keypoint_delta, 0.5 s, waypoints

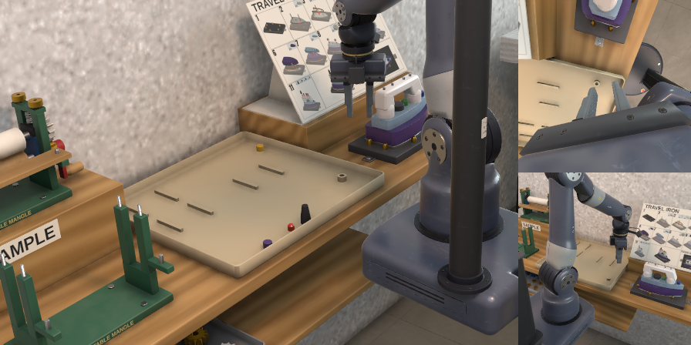R 160 696 1702, 1 100 0, 98 -1 -20, 30. Base. Camera 850, -3 44 90, 100 8 0

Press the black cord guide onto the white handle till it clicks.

R399551342501499475498499526 B500500500
